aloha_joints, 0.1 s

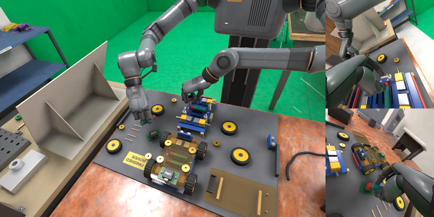R joints 37 47 -32 93 65 -62 -7, 658 -192 92, 2 4 -100, 75 66 4, 3, tips 16 33 123, 25 60 125, 6 45 64, -14 42 57. L joints 61 44 -76 116 49 -48 34, 486 -85 85, 1 -5 -100, -50 86 -5, 11, tips 17 -27 124, 25 -65 126, 6 -44 72, -13 -40 64. Torso joints 594. Camera 991 162 595, -56 -45 -69, -53 84 -12
[1.070, 0.760, -1.330, 2.032, 0.849, -0.845, 0.587, 0.12, 0.017, -0.027, 0.124, 0.025, -0.065, 0.126, 0.006, -0.044, 0.072, -0.013, -0.040, 0.064, 0.654, 0.823, -0.554, 1.625, 1.131, -1.082, -0.117, 0.03, 0.016, 0.033, 0.123, 0.025, 0.060, 0.125, 0.006, 0.045, 0.064, -0.014, 0.042, 0.057, 0.594]

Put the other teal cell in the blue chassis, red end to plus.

[1.068, 0.836, -1.274, 2.024, 0.864, -0.888, 0.655, 0.12, 0.017, -0.027, 0.124, 0.025, -0.065, 0.126, 0.006, -0.044, 0.074, -0.013, -0.040, 0.066, 0.751, 0.810, -0.541, 1.548, 1.463, -1.258, -0.583, 0.00, 0.020, 0.048, 0.119, 0.024, 0.046, 0.119, 0.006, 0.045, 0.064, -0.013, 0.042, 0.057, 0.594]
